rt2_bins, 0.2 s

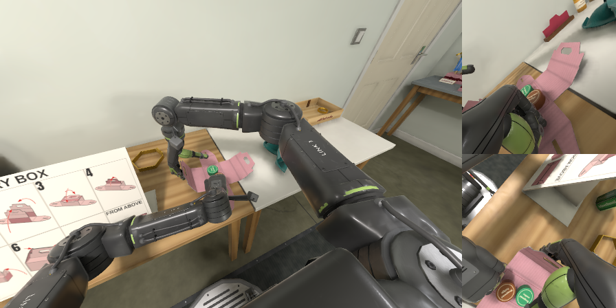R 505 -66 122, -1 -59 -81, 3 81 -59, 96, tips 15 -13 123, 22 108 124, 4 106 125, -13 107 121, -27 101 104. L 431 -142 14, 23 -9 -97, -94 25 -25, 0, tips 21 -44 80, 17 -47 124, 6 -44 74, -10 -40 66, -22 -39 59. Base. Head -24 43. Camera 98 -34 545, 67 -30 -68, -41 -91 0

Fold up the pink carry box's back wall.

0 127 104 139 150 127 128 0 128 128 128 128 128 128 128 128 128 128 128 128 128 128 128 128 128 128 128 128 128 255 128 128 128 128 128 128 128 128 128 128 128 128 128 128 128 128 128 128 128 128
